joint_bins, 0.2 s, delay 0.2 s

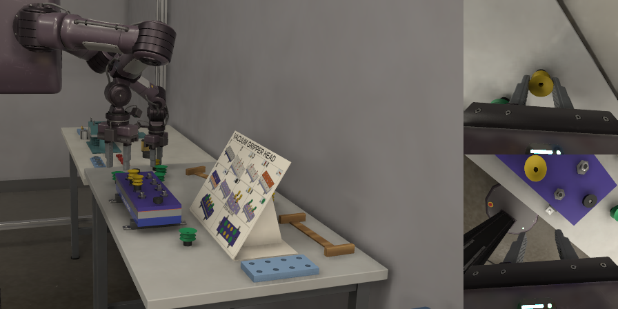R joints 87 36 -113 131 -73 -18 137, 286 -117 193, 0 0 -100, 71 -70 0, 47. L joints 67 32 -128 23 -45 33 -122, 545 488 32, 0 0 -100, 71 71 0, 36. Torso joints 930. Base. Camera -5 -1803 640, 35 91 -23, 94 -35 4

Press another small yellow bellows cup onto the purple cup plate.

128 128 128 128 128 128 128 109 128 128 128 128 128 128 128 59 128 128 128 128
